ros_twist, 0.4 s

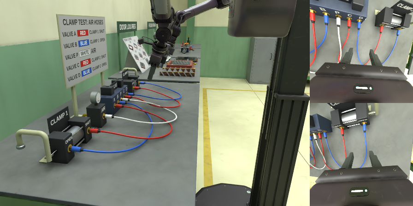R 465 -336 147, 31 25 -92, 1 -96 -26, 48. L 464 -75 149, 32 -23 -92, 0 -97 24, 51. Base. Camera 241 1004 382, 18 -93 -32, -98 -19 0

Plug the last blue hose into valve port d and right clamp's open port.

right_twist: {linear: {x: -0.002, y: -0.004, z: 0.000}, angular: {x: 0.00, y: 0.00, z: 0.00}}
right_gripper: {position: 0.048}
left_twist: {linear: {x: -0.001, y: 0.002, z: -0.002}, angular: {x: 0.00, y: 0.00, z: 0.00}}
left_gripper: {position: 0.051}
cmd_vel: {linear: {x: 0.000, y: 0.000}, angular: {z: 0.000}}
